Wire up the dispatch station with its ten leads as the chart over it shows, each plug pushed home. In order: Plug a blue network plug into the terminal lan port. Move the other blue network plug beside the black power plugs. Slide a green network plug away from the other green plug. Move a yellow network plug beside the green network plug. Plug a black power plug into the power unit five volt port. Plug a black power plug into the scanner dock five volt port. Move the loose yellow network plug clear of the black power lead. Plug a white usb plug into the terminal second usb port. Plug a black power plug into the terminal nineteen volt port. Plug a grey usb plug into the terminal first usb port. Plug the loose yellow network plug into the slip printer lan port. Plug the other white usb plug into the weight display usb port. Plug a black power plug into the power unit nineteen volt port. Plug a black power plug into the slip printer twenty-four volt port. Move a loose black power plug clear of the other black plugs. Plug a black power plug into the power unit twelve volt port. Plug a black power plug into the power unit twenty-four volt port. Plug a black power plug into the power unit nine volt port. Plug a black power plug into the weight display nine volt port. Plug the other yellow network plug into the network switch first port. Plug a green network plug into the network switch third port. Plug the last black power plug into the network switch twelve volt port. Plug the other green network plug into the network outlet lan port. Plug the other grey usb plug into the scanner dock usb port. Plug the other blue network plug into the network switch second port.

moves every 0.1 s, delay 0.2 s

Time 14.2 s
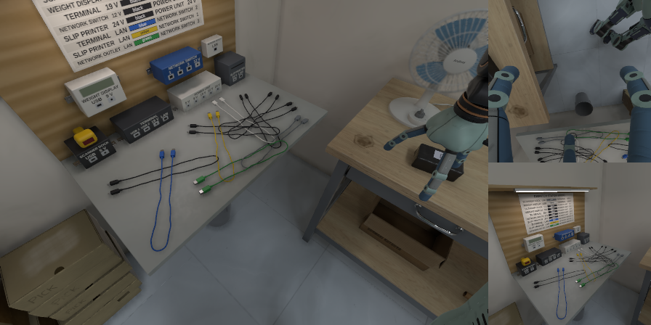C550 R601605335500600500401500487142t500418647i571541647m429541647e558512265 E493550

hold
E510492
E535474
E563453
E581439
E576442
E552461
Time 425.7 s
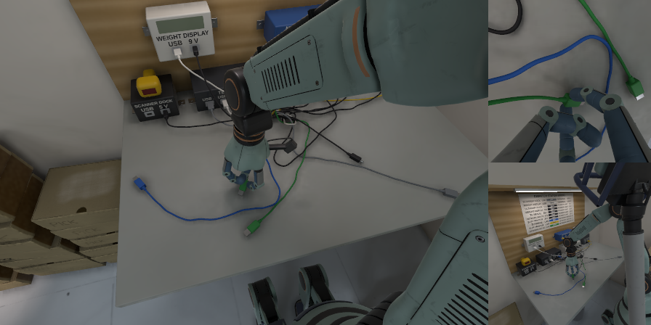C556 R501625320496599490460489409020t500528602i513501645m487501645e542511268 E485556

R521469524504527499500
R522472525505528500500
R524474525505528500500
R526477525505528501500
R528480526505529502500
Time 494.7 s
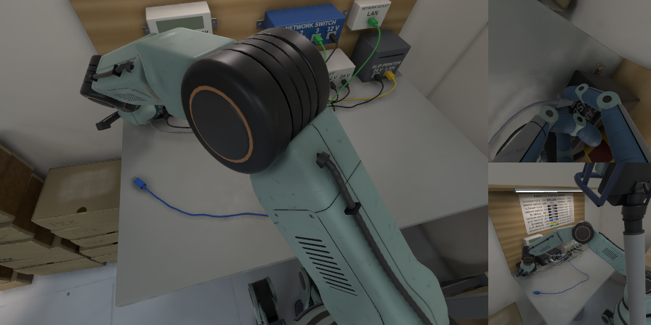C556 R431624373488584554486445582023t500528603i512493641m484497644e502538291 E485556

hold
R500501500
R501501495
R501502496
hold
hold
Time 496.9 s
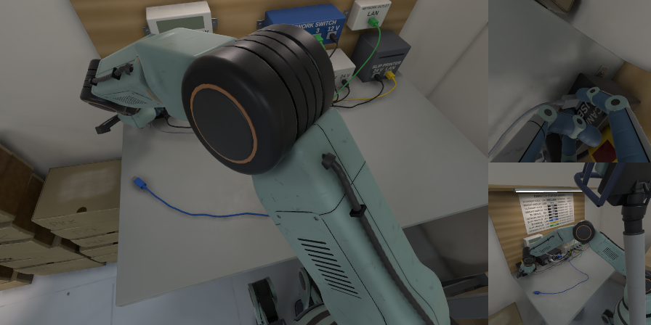C556 R431624371488583554486445582032t500528603i516511647m478511646e503537290 E485556

R507504488514497502500i511507498
R505504486512496502500i510496501
R503502491507497501500i502491503m500501501
R501501497i496492503
Ri494495501
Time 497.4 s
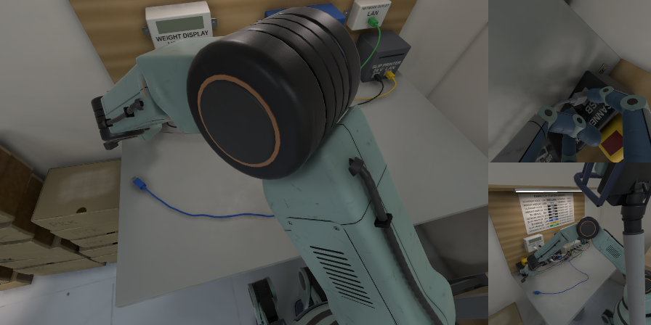C556 R434626366483572567483431570041t500528603i526521644m478511646e506532286 E485556

hold
Ri492495500m509496500
Ri489494500m510495500
hold
Ri492496500
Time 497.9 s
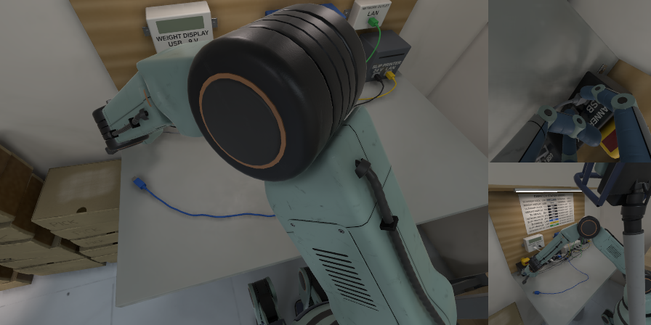C556 R434626366482571568482430569035t500528603i521512647m480512647e506532285 E485556

Ri489494498
Ri487494496
Ri486494494
Ri487498493m501499499
Ri489501493m504499498
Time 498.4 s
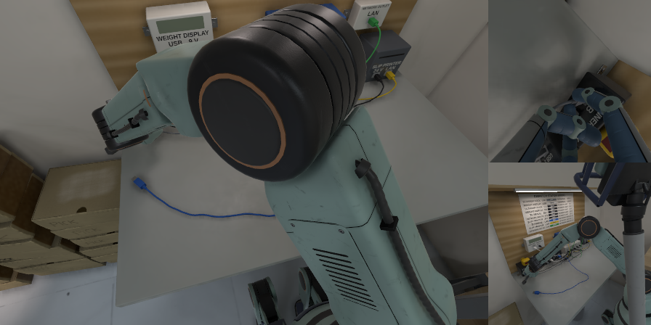C556 R434626366482571568482430569021t500528603i512505648m487507647e506532285 E485556

Ri492505495m506498497
Ri495508496m509498496
Ri496510497m512497495
Ri496511498m514496494
hold
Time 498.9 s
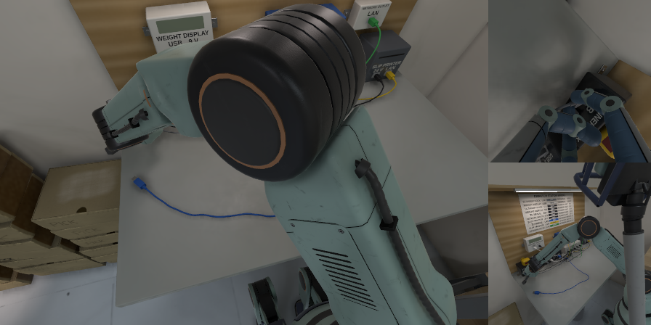C556 R434626366482571568482430569022t500528603i511505645m486508647e506532285 E485556

R499500503
R498500505
R498500506
R497500507i494493501m501501500
R497501508i492490501m501504501
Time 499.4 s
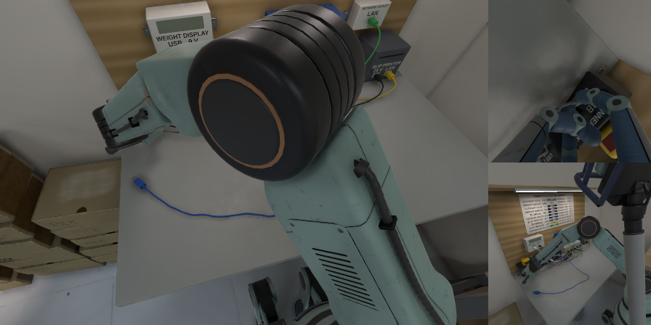C556 R434626366482571568482430569023t500528603i514510645m488506647e506532286 E485556

R497501508i493489500m502509501
R497501508i491492499m504516501
R497502509i490497498m504519502
Ri489504497m503520504
R498502508
